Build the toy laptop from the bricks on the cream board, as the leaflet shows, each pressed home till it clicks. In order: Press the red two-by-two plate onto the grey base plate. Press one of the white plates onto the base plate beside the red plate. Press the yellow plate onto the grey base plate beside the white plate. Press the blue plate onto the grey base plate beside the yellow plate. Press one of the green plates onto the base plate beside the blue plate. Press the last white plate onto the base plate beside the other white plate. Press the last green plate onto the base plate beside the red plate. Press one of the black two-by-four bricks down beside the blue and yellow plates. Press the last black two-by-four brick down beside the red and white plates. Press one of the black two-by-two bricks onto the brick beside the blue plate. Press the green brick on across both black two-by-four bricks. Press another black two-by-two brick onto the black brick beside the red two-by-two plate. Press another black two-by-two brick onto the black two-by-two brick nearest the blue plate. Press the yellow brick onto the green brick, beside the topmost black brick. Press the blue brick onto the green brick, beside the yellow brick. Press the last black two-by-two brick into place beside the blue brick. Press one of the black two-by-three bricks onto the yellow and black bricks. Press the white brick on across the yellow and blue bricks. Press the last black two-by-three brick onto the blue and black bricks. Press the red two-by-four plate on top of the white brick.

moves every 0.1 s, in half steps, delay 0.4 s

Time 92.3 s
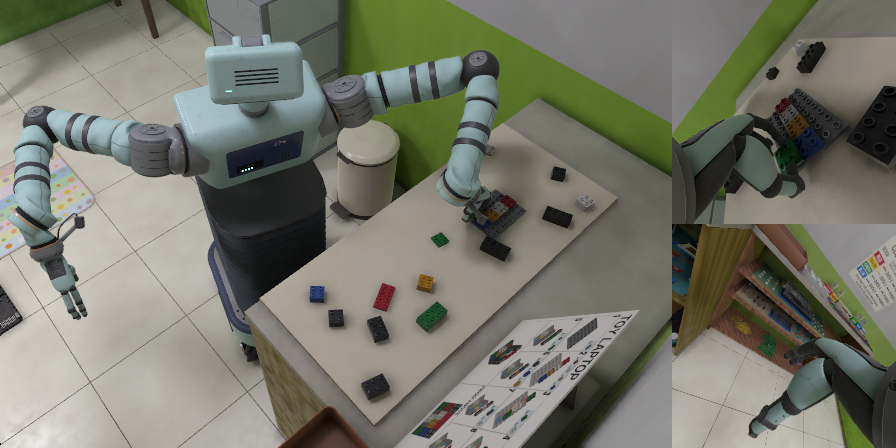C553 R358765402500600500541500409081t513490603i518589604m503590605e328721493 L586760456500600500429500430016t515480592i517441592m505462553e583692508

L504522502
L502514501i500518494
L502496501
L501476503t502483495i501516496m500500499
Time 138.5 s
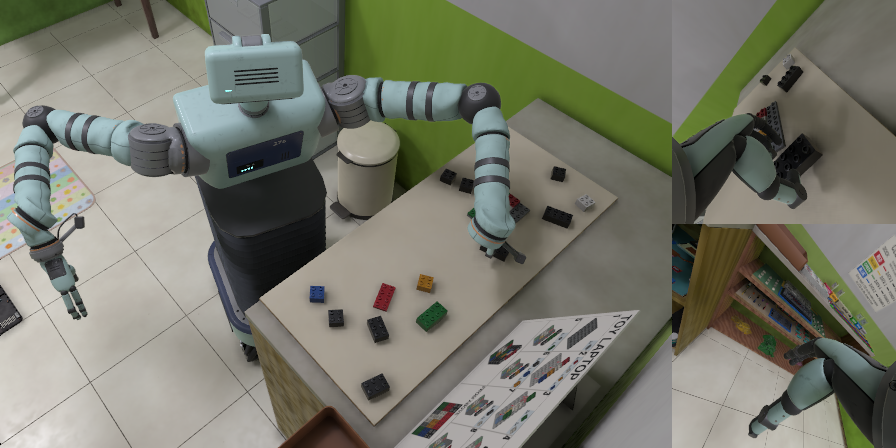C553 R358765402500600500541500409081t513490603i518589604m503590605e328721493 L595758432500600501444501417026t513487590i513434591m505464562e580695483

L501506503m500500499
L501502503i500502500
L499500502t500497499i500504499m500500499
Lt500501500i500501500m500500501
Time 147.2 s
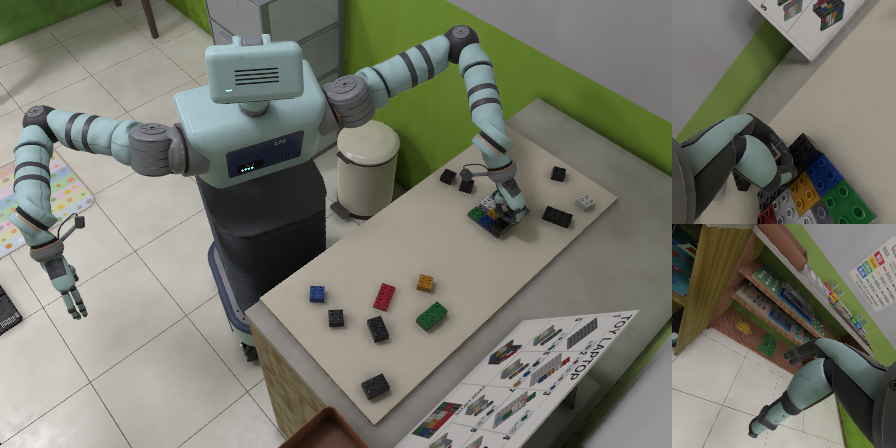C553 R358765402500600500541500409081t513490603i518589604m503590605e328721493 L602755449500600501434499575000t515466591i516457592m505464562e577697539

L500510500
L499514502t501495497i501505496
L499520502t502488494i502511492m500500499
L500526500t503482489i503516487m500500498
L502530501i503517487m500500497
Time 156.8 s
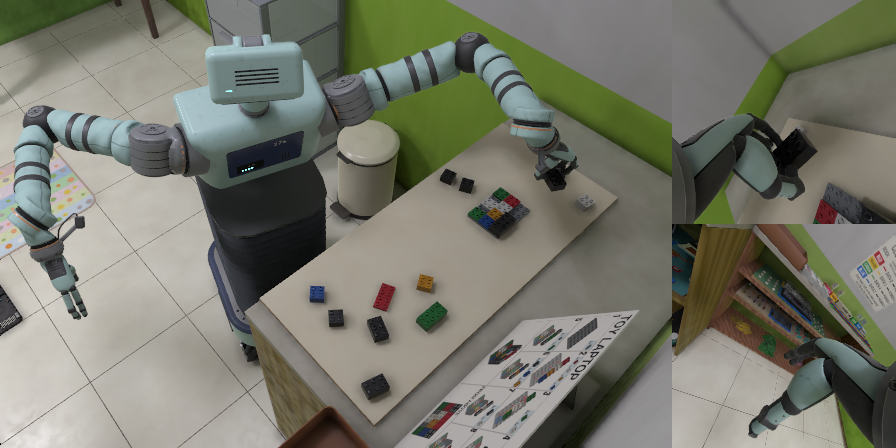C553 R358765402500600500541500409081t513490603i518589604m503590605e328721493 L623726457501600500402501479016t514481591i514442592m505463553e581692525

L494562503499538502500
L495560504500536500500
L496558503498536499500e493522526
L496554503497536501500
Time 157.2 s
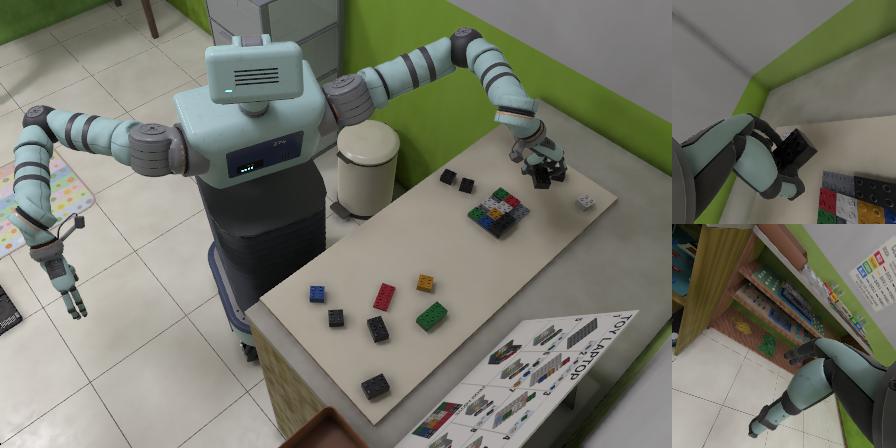C553 R358765402500600500541500409081t513490603i518589604m503590605e328721493 L617728458501600501400500507016t514481591i514442592m505463553e579694533

L499548502499536502500
L501540503500536500500
L499530502500536500500
L498524504500536500500
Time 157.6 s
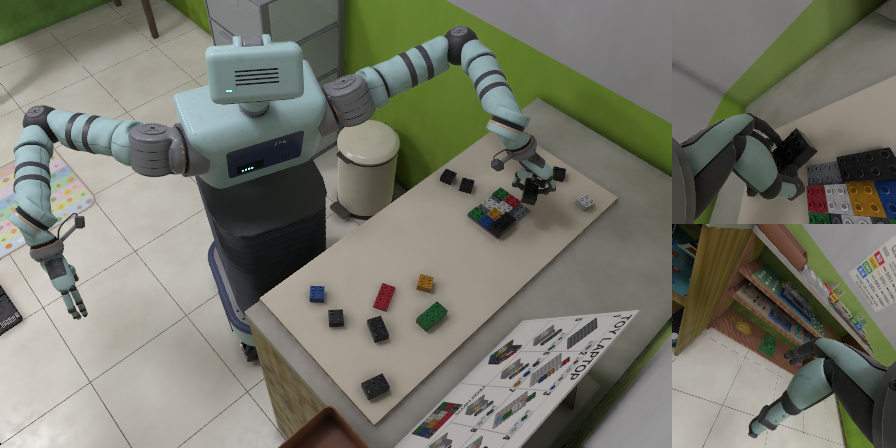C553 R358765402500600500541500409081t513490603i518589604m503590605e328721493 L616742458501600501406500535016t514481591i514442592m505463553e577698540

L501520503498536499500
L501520503497526501500
L499518502499514502500
L499510502500506500500
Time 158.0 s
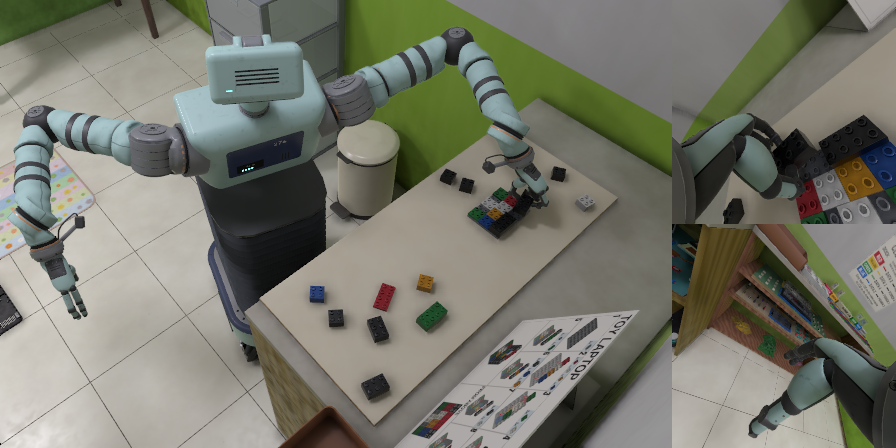C553 R358765402500600500541500409081t513490603i518589604m503590605e328721493 L616752458501600501420500559016t514481591i514442592m505463553e576701543

hold
hold
hold
hold
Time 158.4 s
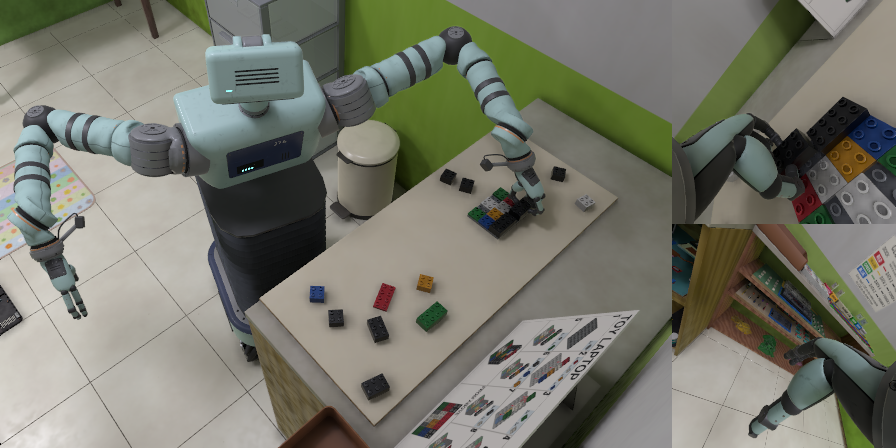C553 R358765402500600500541500409081t513490603i518589604m503590605e328721493 L616757458500600500433500574016t514481591i514442592m505463553e575701544

L496498503
L495498502
L493498501497500501500
L495498502
L496500503
L496502503
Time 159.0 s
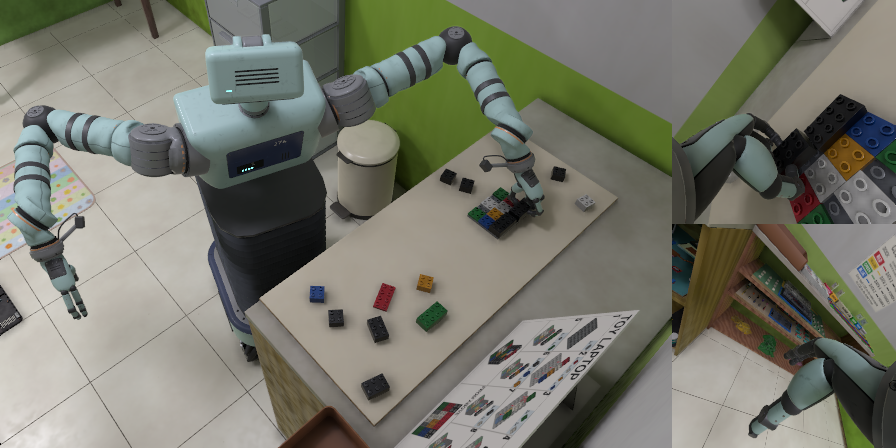C553 R358765402500600500541500409081t513490603i518589604m503590605e328721493 L615758458501600500433500575016t514481591i514442592m505463553e575702545

hold
L498498504
L498500504
hold
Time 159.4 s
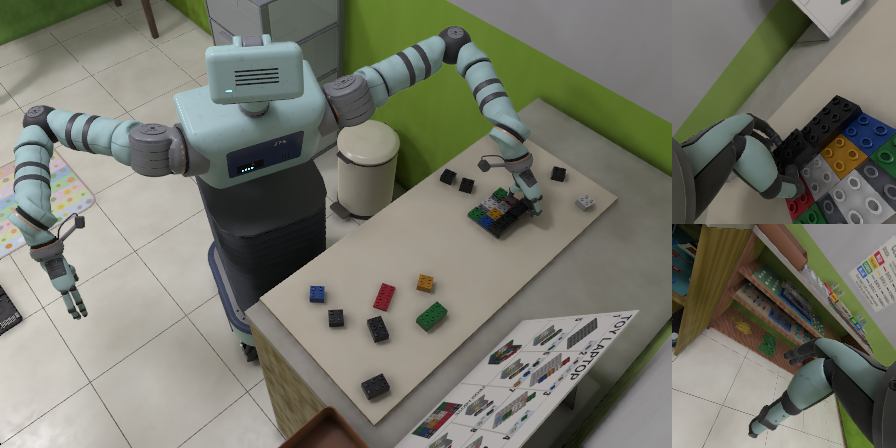C553 R358765402500600500541500409081t513490603i518589604m503590605e328721493 L615758458500600499433501575016t514481591i514442592m505463553e575702545

L499500502
L499502502
hold
hold
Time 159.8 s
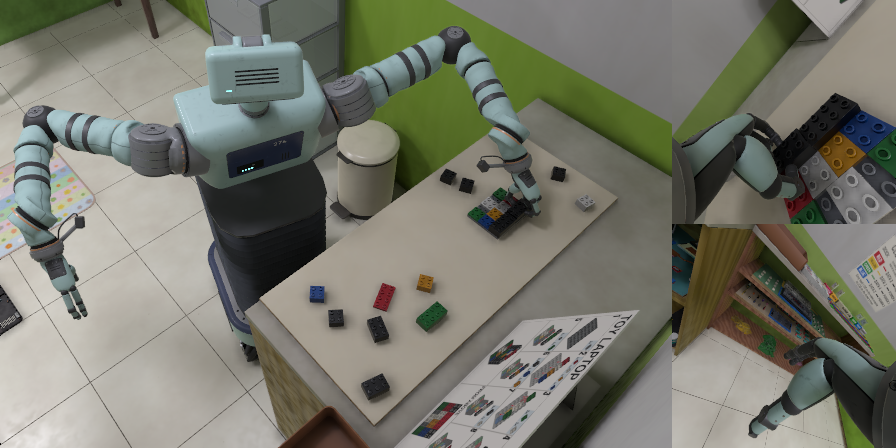C553 R358765402500600500541500409081t513490603i518589604m503590605e328721493 L614759459500600499433501575016t514481591i514442592m505463553e574702546

L499498502t500495498i500505498m500499499
L499496502t500498500i500502500m500499500
Lt500501500i500499500m500501500
Lt500502500i500499500m500501501
L499492502t500502500i500498500
L500486500t500503500i500498500
L498482499t500503500i500497500
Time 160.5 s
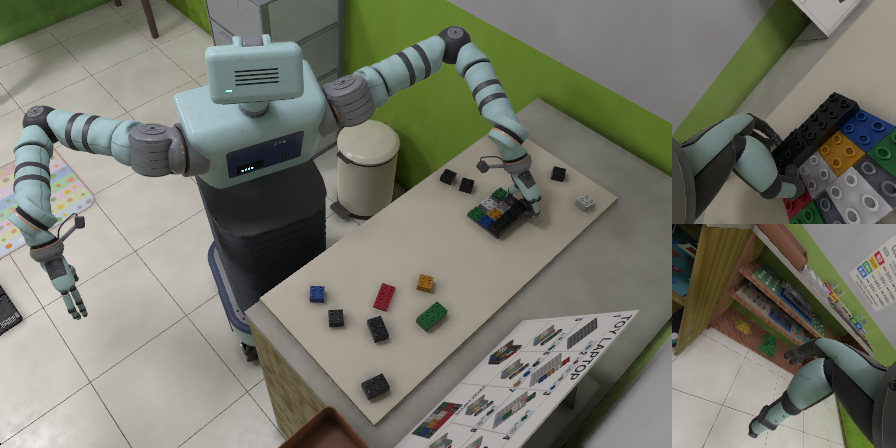C553 R358765402500600500541500409081t513490603i518589604m503590605e328721493 L614759459500600499433501575017t514481591i514441592m505462553e575702545

L497482501502500501500t500496500i500503500m500500509
L499484502i500505500
L499484502
L499490502501500498500t501496499i501505500
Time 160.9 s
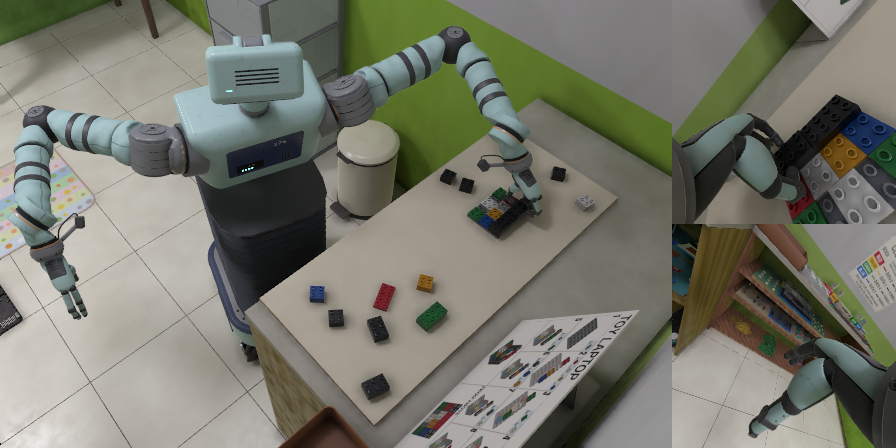C553 R358765402500600500541500409081t513490603i518589604m503590605e328721493 L614758459500600499433501575021t514484591i514439592m505463554e574702546

Li501505500
L497496501i501505500
Lt500498500i500505500
Lt500497500i500505500
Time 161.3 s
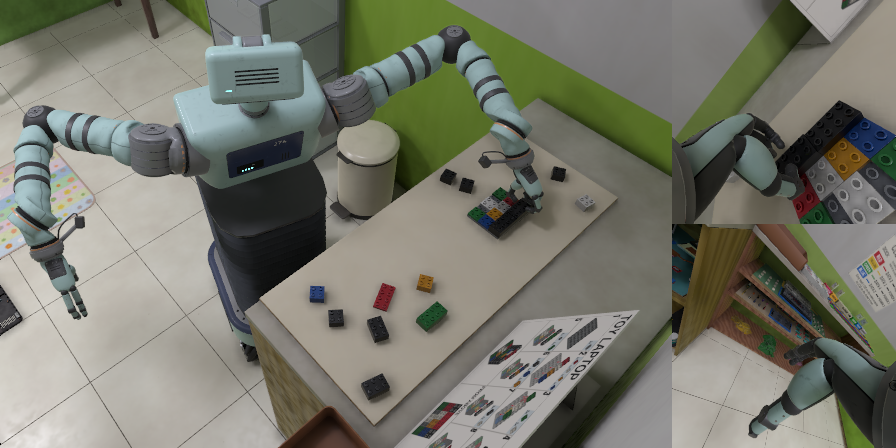C553 R358765402500600500541500409081t513490603i518589604m503590605e328721493 L614755459500600500433500575015t514480591i514443592m505464562e574701546

Lt500496500i500505500
Lt500496500i501505500
Lt500496500i501505500
Lt500497500i501505499
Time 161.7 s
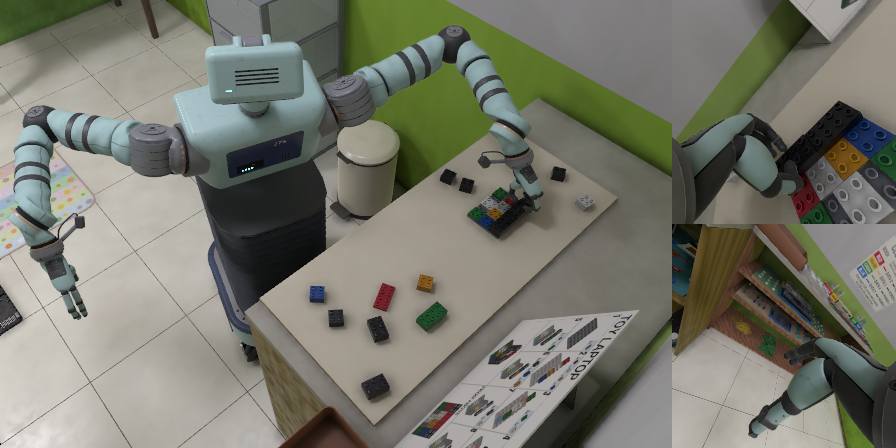C553 R358765402500600500541500409081t513490603i518589604m503590605e328721493 L614755459500600500433500575009t515477590i515449592m505464562e574701546

Lt500497500i500504499
Lt500496500
Lt500496500
Lt500495500
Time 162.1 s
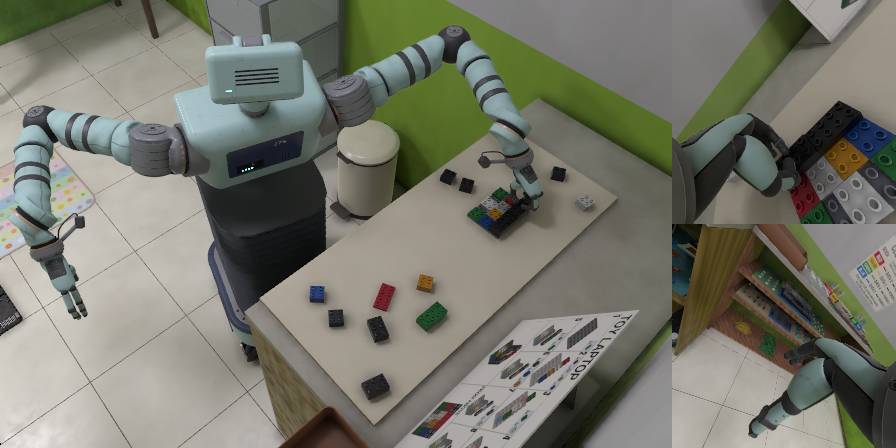C553 R358765402500600500541500409081t513490603i518589604m503590605e328721493 L614755459500600500433500575001t515473591i516455592m505464562e574701546

Lt500495500
Lt500495500
Lt500498499i500502499m500500499
L499498502t501498498i501504498m500500498
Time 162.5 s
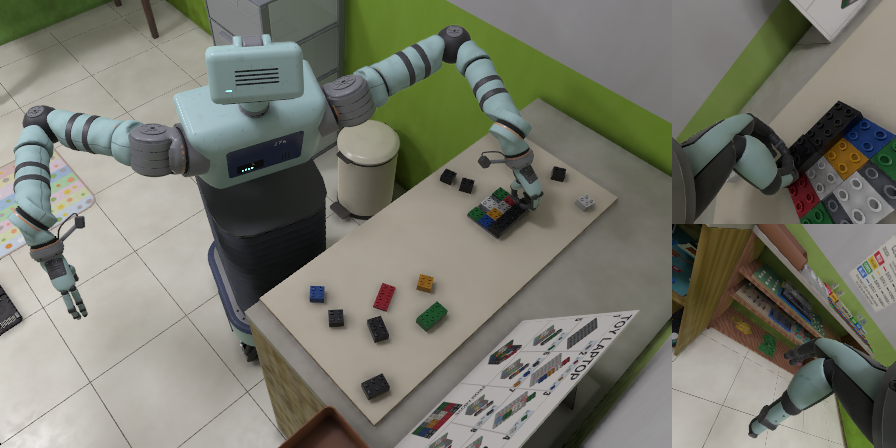C553 R358765402500600500541500409081t513490603i518589604m503590605e328721493 L614755459500600500433500575000t515469591i516457591m505464562e574701546

L499500502m500500497
L499504502m500500497
L499506502
L499510502m500500498
L499514502t501495497i501505497
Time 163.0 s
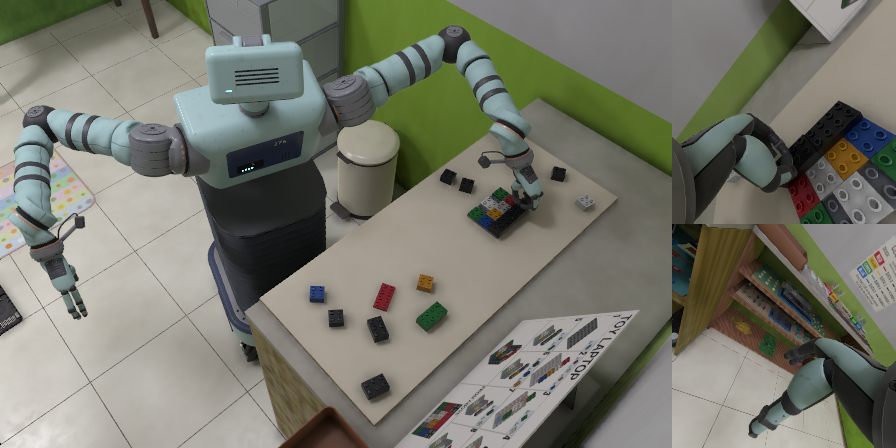C553 R358765402500600500541500409081t513490603i518589604m503590605e328721493 L614755459500600500433500575000t514466591i516457592m505464562e574701546

L499520502t502487493i502511493
L501526503t503482488i503516488m500500498
L501532503t503482489m500500497
L503534504
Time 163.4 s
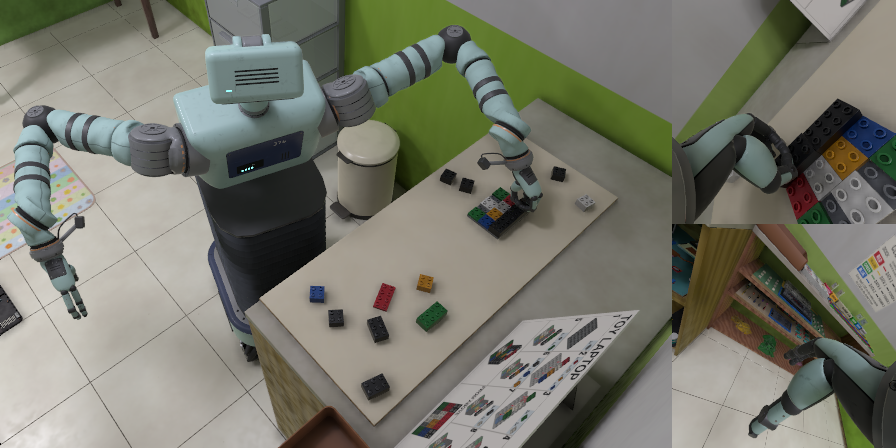C553 R358765402500600500541500409081t513490603i518589604m503590605e328721493 L614756458501600500433500575000t515467590i517458591m505463559e575701545

L503536504m500500498
L504532505m500499498
L504512505505500503500
L503492504
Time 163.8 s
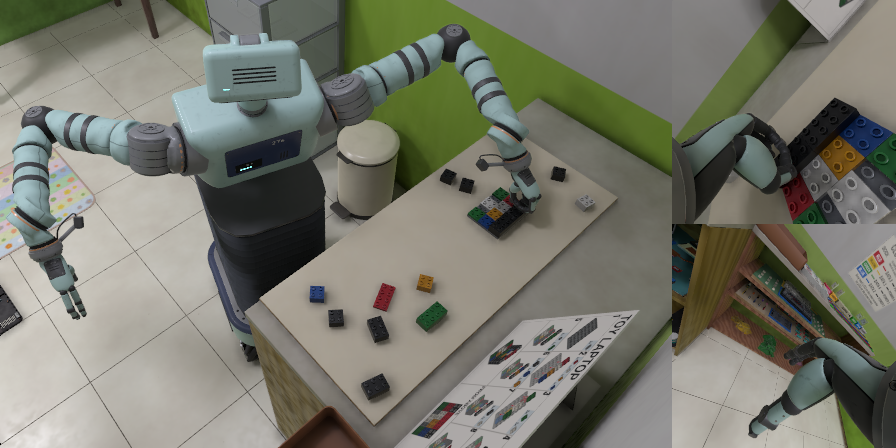C553 R357765402501600500541500409081t513490603i518589604m503590605e328721493 L614757458501600499434501575000t514466589i517459590m505463557e575701545

L503484504t502489494i502509494m500500501
L501482503t501503499i499494499m500501505
L498484504t500513501i498483501m500501507
Lt500515502i498483501m500500504
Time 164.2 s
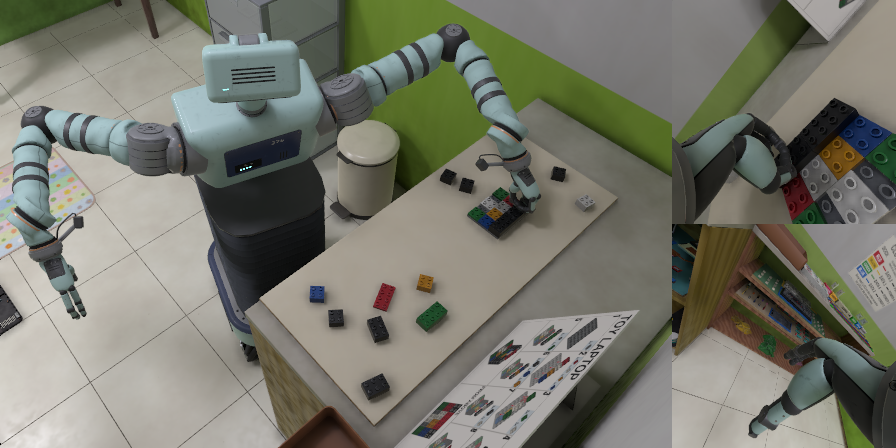C553 R357765402500600500541500409081t513490603i518589604m503590605e328721493 L614757458501600499434501575000t514466589i517458590m505463554e575701545

Lm500500502
Lt500506500m500500503
hold
L499490502t499507500i499493500
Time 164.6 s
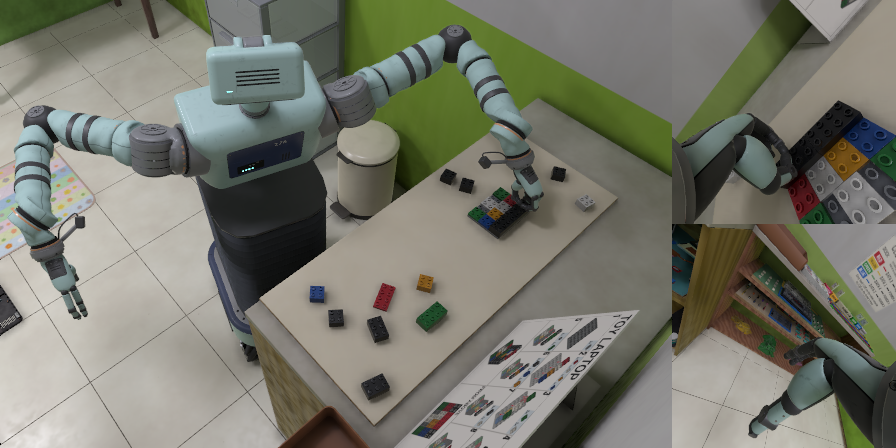C553 R358765402500600500541500409081t513490603i518589604m503590605e328721493 L614755458500600500434500575000t514469589i516453590m505464558e574701545

L498482504t499508500i499493500
Lt499506500i499494500
L497494501
hold
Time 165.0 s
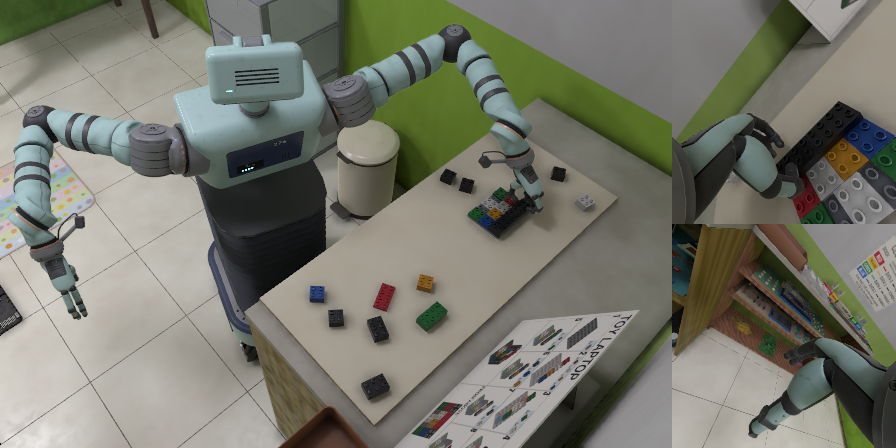C553 R358765402500600500541500409081t513490603i518589604m503590605e328721493 L614755458500600501434500575016t514480591i514441591m505464562e574700545

hold
hold
Lt501502503i500497505m500500504
Lt501507510i501490511m499496519
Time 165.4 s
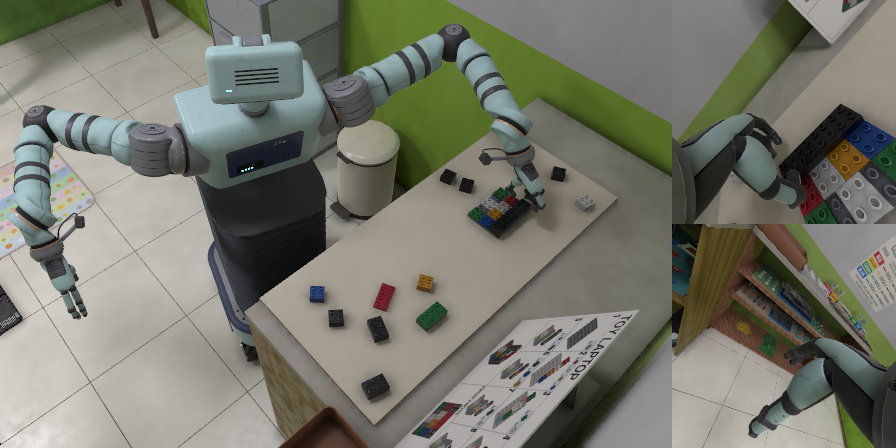C553 R358765402500600500541500409081t513490603i518589604m503590605e328721493 L614753459500600501434500575026t513487591i513434591m505463562e574700546

Lt502515513i503483513m499476537
Lt501519509i505483508m499456537
Lt501516503i505489502m500456523
Lt498509500i505496500m502467507
Lm501484500
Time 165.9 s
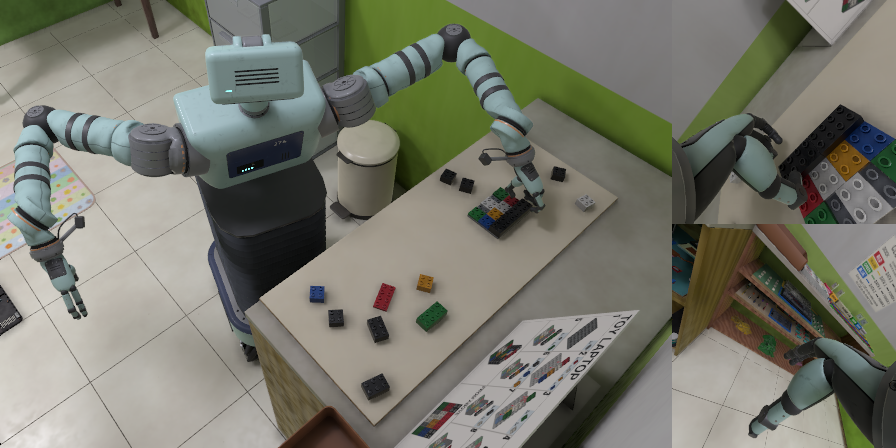C553 R358765402500600500541500409081t513490603i518589604m503590605e328721493 L614753459500600501434500575031t514490595i513429597m505464568e574700546

hold
hold
L500492500500496500500t500498501i500502501m500503500
L500488500500490500500t500492501i500508500m500509500
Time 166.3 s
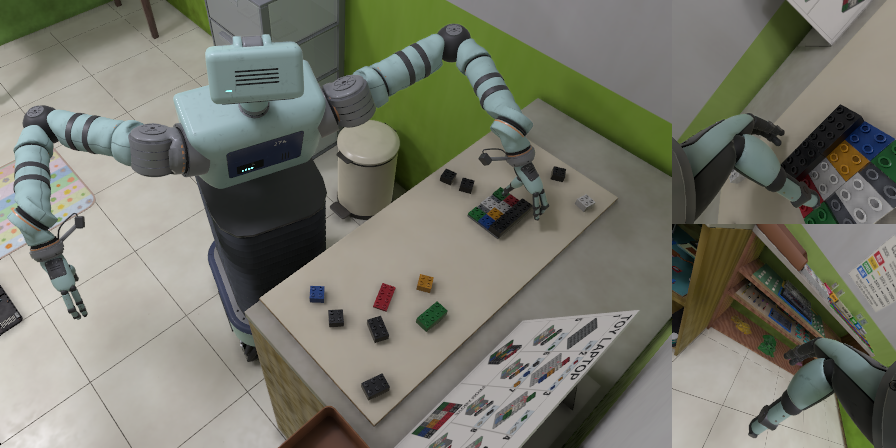C553 R358765402500600500541500409081t513490603i518589604m503590605e328721493 L614753459500600501434500575081t515510604i519411604m504418606e574700546

L499486497500478500500t500489501i500511500m500512500
L499484493500468500500t500488501i500510500m500512500
L499484486498464499500i500510499m500512500
L498488478498464499500t500494499i500504500m500505500
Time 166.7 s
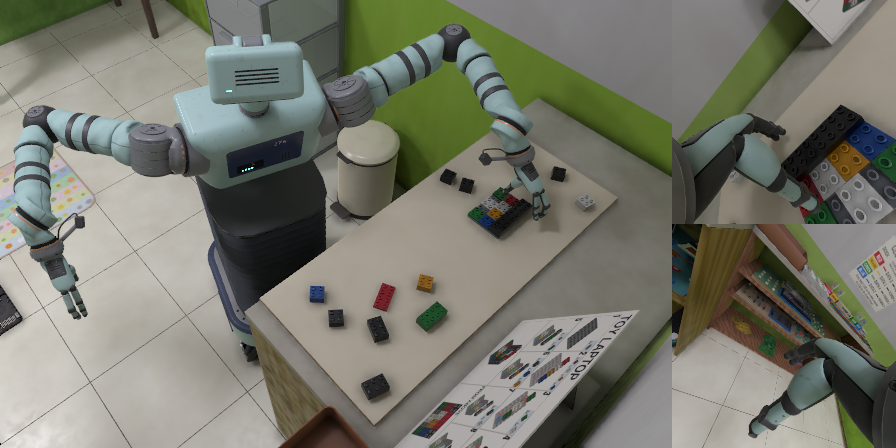C553 R358765402500600500541500409081t513490603i518589604m503590605e328721493 L614752458500600501433500574081t513510603i520413605m505412605e574700545

L493490474500464500500t500497498i500504500m500505500
L487492473500462500500t500500499i500501500m500501500
L477494483500464500500t500495500i500507500m500507499
L467498498500464500500t500498500i500501500m500501500
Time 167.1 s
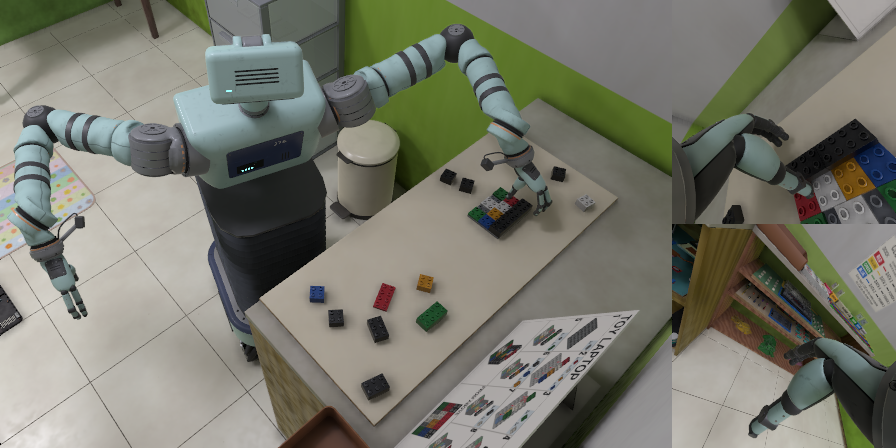C553 R358765402500600500541500409081t513490603i518589604m503590605e328721493 L614750456500600500419500558058t513497606i520427606m505426605e576698542

L466500514501464498500t500493500i500503500m500503500
L467500523501464498500t500498500i500498500m500498500
L469500529500464500500
L471500530502464501500
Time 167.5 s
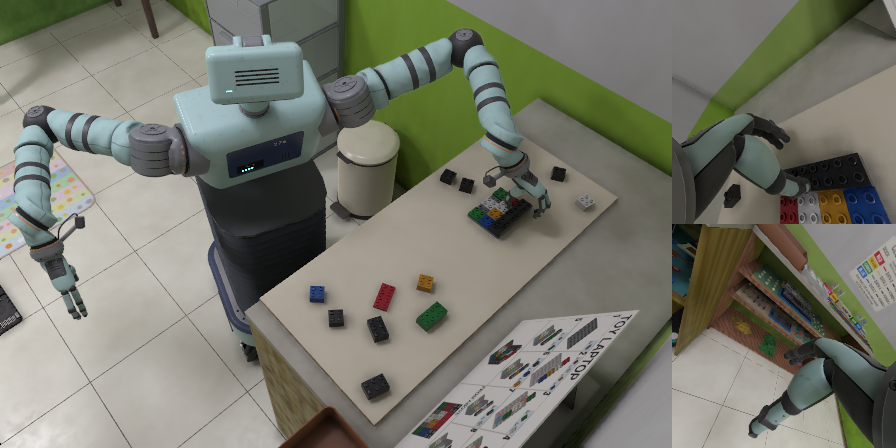C553 R358765402500600500541500409081t513490603i518589604m503590605e328721493 L611749451500600500406500533051t513494605i520431605m505431605e579696533

L472502532502464501500
L472502532500464500500
L473500533500464500500
L475500534501464503500
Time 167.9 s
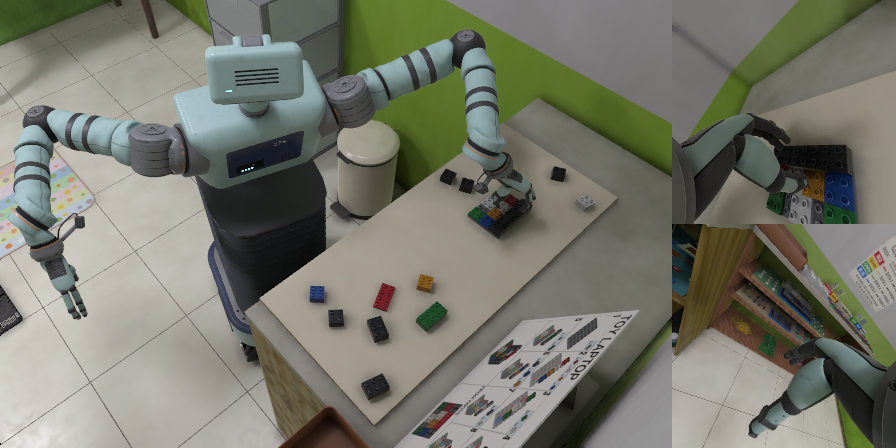C553 R358765402500600500541500409081t513490603i518589604m503590605e328721493 L604749455501600500400501506046t513490605i520432605m505432605e580695532

L475500534501464503500
L476500533502464501500
L477500531502464501500
L479502532500464500500
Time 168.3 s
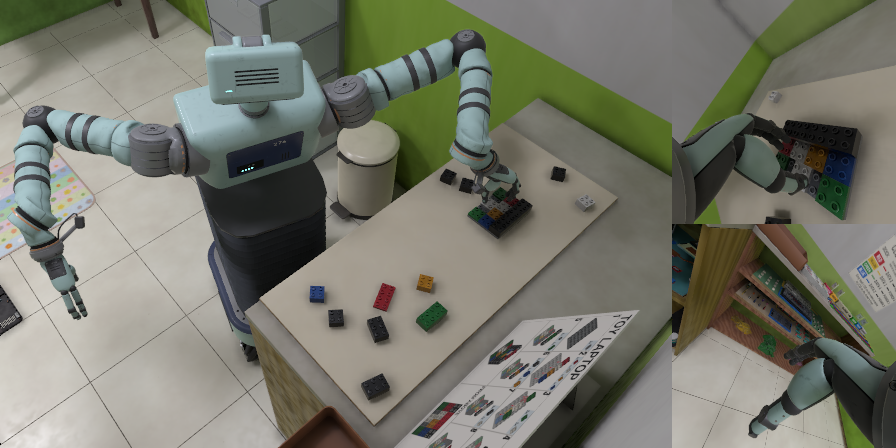C553 R358765402500600500541500409081t513490603i518589604m503590605e328721493 L598750462501600500402501478046t513490605i520431605m505431605e580695531

L480502530500464500500
L482500526502462501500
L484500526502464501500
L485502524500464500500
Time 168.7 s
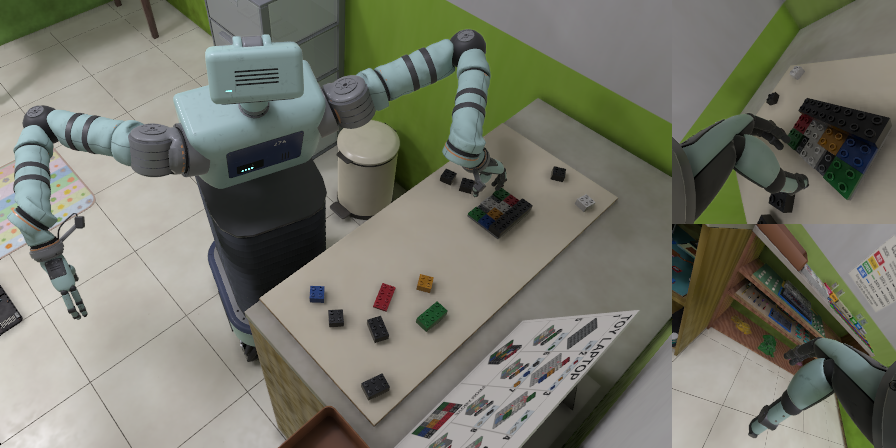C553 R358765402500600500541500409081t513490603i518589604m503590605e328721493 L593750469500600500412500452046t513490605i520431605m505431605e580695531

L487502520500464500500
L488502519502464501500
L491502518500464500500
L493502514500466500500
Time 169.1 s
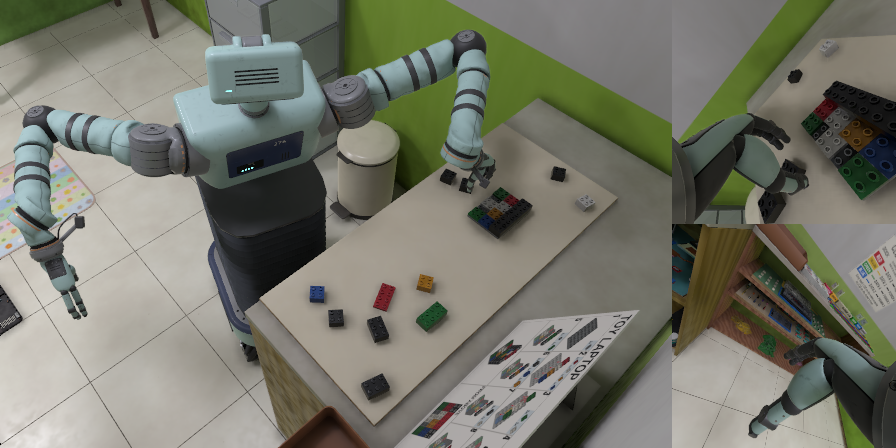C553 R358765402500600500541500409081t513490603i518589604m503590605e328721493 L589751475500600500429500430046t513490605i520431605m505431605e580694531

L494502511500474500500
L497504505500484500500
L498502504
hold
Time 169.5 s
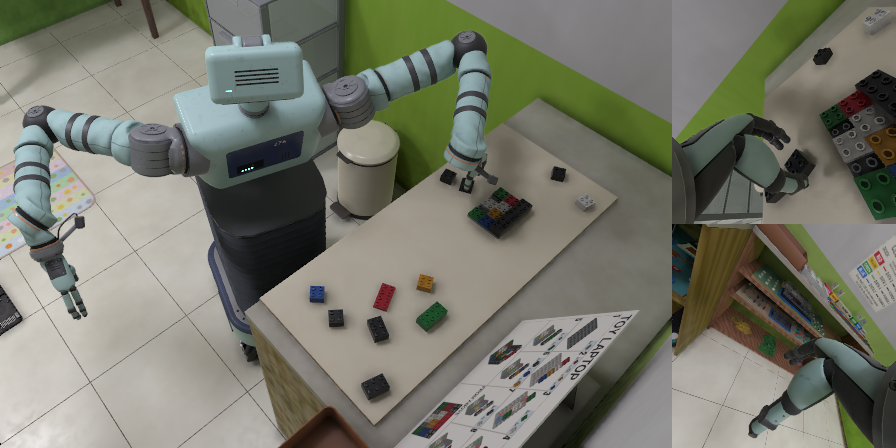C553 R358765402500600500541500409081t513490603i518589604m503590605e328721493 L586752479500600500451500413046t513490605i520431605m505431605e580695530

L499498502500500500500
hold
Lt500497500i500503500m500502500
L498502504500496500500i500502500m500501500
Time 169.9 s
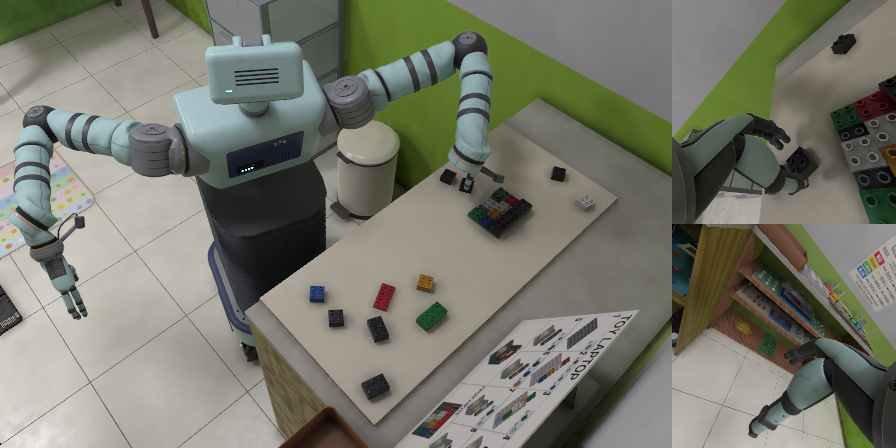C553 R358765402500600500541500409081t513490603i518589604m503590605e328721493 L586753480500600500463500407046t513490605i520431605m505431605e580695529

L496508507500494500500t500489499i500505500m500505500
L497512505t500499500i500501500m500501500
L498514504t500491498i500506499m500505499
L499516502t500504500i500499500m501500500
L499516502t500502500i500501500m500502500
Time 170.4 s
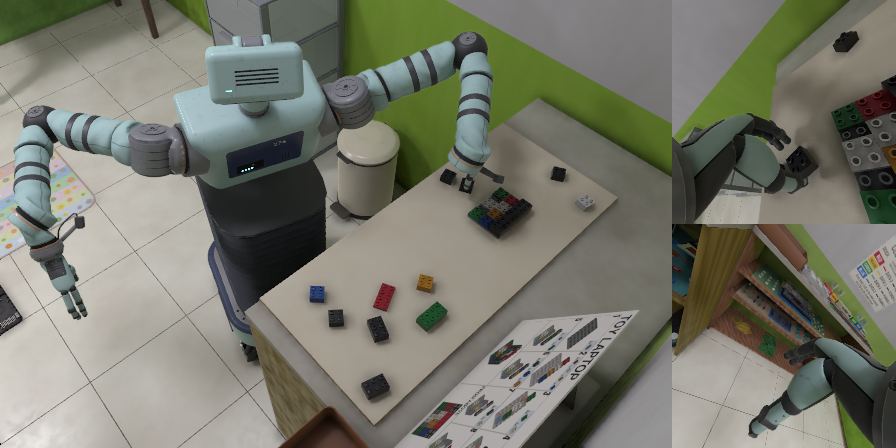C553 R358765402500600500541500409081t513490603i518589604m503590605e328721493 L586754480500600500465501406043t513488605i520433605m505432605e580695529

L501512503
L501506503
L499502502
hold
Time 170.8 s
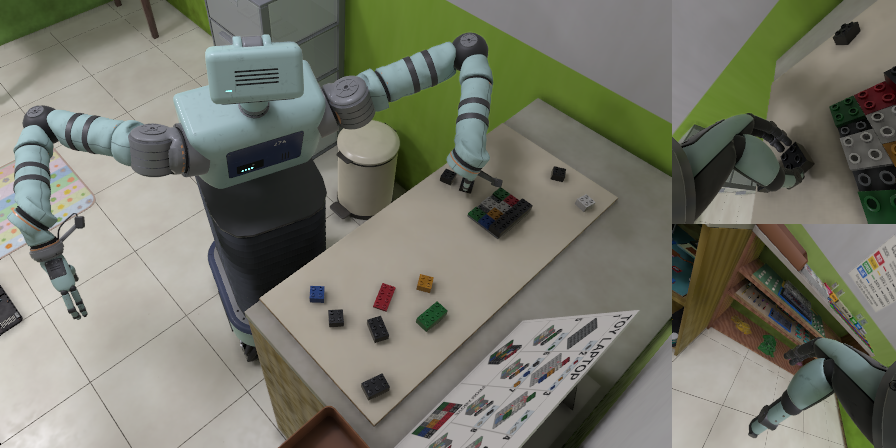C553 R358765402500600500541500409081t513490603i518589604m503590605e328721493 L585757481500600501466501406033t513482604i520437605m505436604e581695528

hold
Lt500498500i500503500m500502500
Lt500496500i500505500m500504500
Lt500496500i500505500
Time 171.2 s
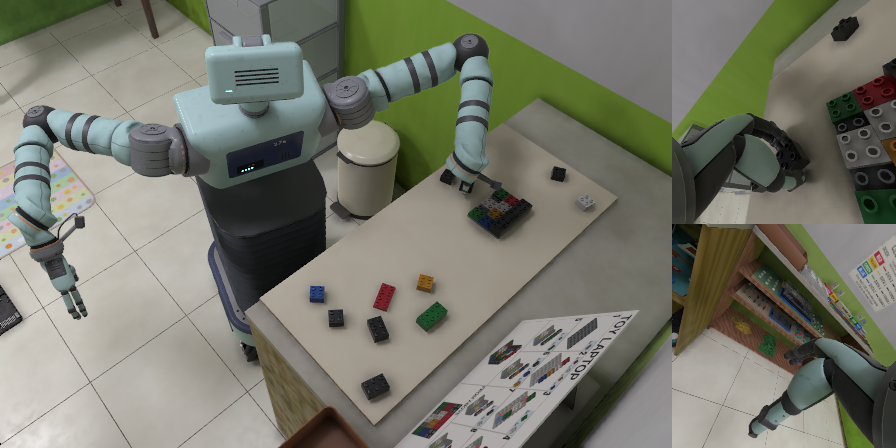C553 R358765402500600500541500409081t513490603i518589604m503590605e328721493 L585760481500600501466501406036t513485604i520436605m505436605e581695528

Lt500496500i500505500m500504500
Lt500501500i500501500m500504500
Lt500499500i500501500m500499500
Lt501490498i499505499m500502499
Lt501480495i499509498m500506498
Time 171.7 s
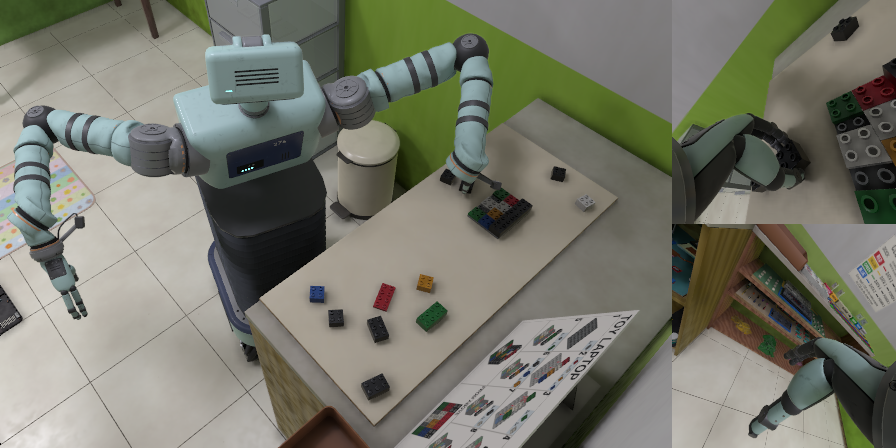C553 R358765402500600500541500409081t513490603i518589604m503590605e328721493 L585760481500600500466500406030t513483604i520441605m505440605e581695528

Lt502475493i499512497m500511497
Lt502478493m500511496
Lt502477493i498514496m500512496
hold
hold
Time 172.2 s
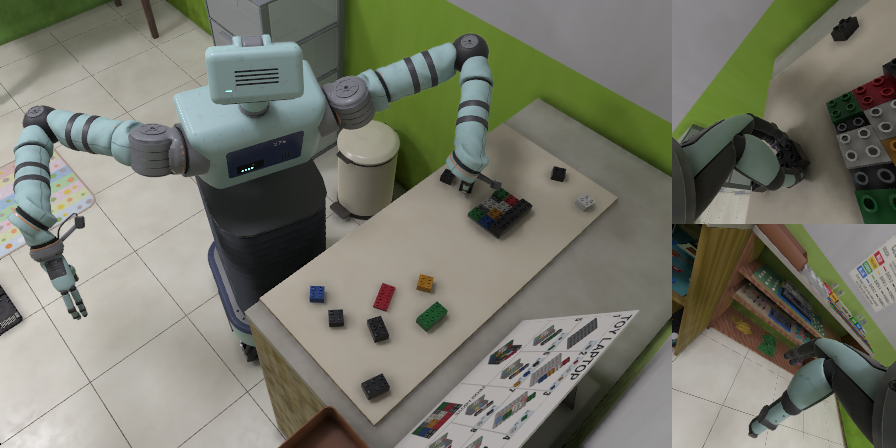C553 R358765402500600500541500409081t513490603i518589604m503590605e328721493 L585760481500600500466500406027t513481604i520441605m505441605e581695528

L499490502500504500500
L499484502500510500500
L501480498500522500500
L503478495500532500500
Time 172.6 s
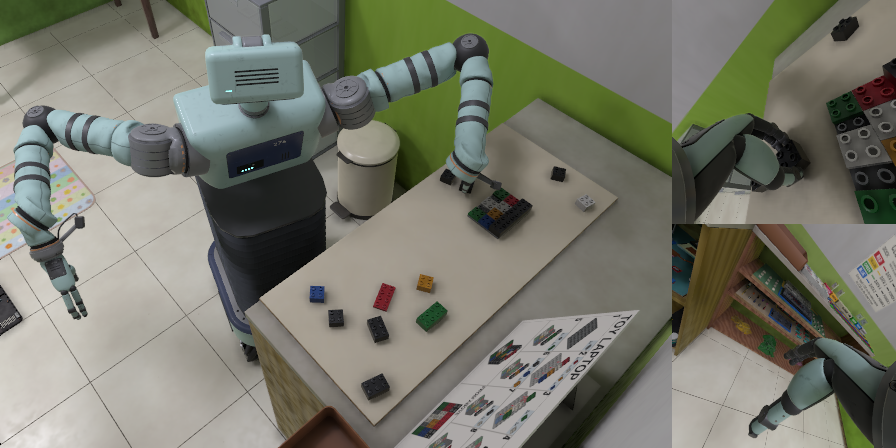C553 R358765402500600500541500409081t513490603i518589604m503590605e328721493 L585760481500600500466500406026t513480604i520442605m506441605e581695528

L506478485500534500500
L510480476500536500500
L514480469500536500500
L515482463500536500500
